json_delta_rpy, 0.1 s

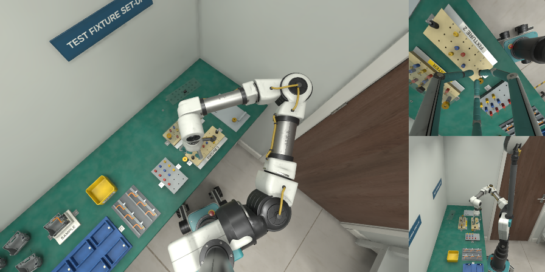R 395 -87 87, 1 1 -100, -66 75 0, 19, tips 0 -16 200, 14 8 199, -14 8 199. Base. Camera 155 -32 935, 33 -15 -93, -42 -91 0

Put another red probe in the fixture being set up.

{"arm": {"position": {"x": -11.3, "y": 25.2, "z": 0.2}}}
